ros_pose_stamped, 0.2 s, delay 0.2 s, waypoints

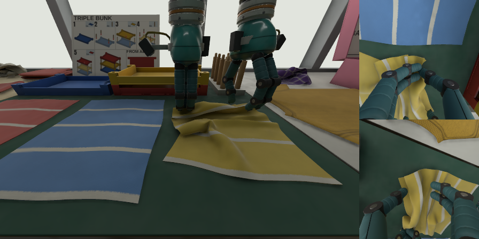R 450 -147 34, -17 -5 -98, -92 -35 17, 46, tips 0 -32 145, 12 31 146, -12 31 147. L 443 -11 25, -1 0 -100, 100 0 -1, 0, tips 0 8 145, 12 -3 144, -12 -5 144. Base. Head 0 32. Camera 187 0 144, 85 0 -53, 0 -100 0
right_pose: {position: {x: 0.4504, y: -0.1467, z: 0.0337}, orientation: {x: 0.819, y: -0.568, z: -0.053, w: 0.070}}
right_gripper: {position: 0.0461}
right_thumb: {thumb_x: 0.0000, thumb_y: -0.0323, thumb_z: 0.1453}
right_index: {index_x: 0.0115, index_y: 0.0310, index_z: 0.1462}
right_middle: {middle_x: -0.0115, middle_y: 0.0308, middle_z: 0.1466}
left_pose: {position: {x: 0.4434, y: -0.0114, z: 0.0246}, orientation: {x: -0.707, y: -0.707, z: 0.005, w: 0.002}}
left_gripper: {position: 0.0000}
left_thumb: {thumb_x: 0.0000, thumb_y: 0.0076, thumb_z: 0.1446}
left_index: {index_x: 0.0115, index_y: -0.0034, index_z: 0.1437}
left_middle: {middle_x: -0.0115, middle_y: -0.0049, middle_z: 0.1441}
base: {forward: 0.0000, left: 0.0000, turn_left: 0.000}
head: {pan: 0.001, tilt: 0.558}

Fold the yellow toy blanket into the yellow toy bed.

right_pose: {position: {x: 0.4484, y: -0.1467, z: 0.0197}, orientation: {x: 0.818, y: -0.568, z: -0.052, w: 0.068}}
right_gripper: {position: 0.0468}
right_thumb: {thumb_x: 0.0000, thumb_y: -0.0325, thumb_z: 0.1450}
right_index: {index_x: 0.0115, index_y: 0.0314, index_z: 0.1461}
right_middle: {middle_x: -0.0115, middle_y: 0.0314, middle_z: 0.1464}
left_pose: {position: {x: 0.4434, y: -0.0116, z: 0.0248}, orientation: {x: -0.707, y: -0.707, z: 0.005, w: 0.002}}
left_thumb: {thumb_x: 0.0000, thumb_y: 0.0055, thumb_z: 0.1437}
left_index: {index_x: 0.0115, index_y: -0.0024, index_z: 0.1433}
left_middle: {middle_x: -0.0115, middle_y: -0.0029, middle_z: 0.1428}
base: {forward: 0.0000, left: -0.0003, turn_left: 0.000}
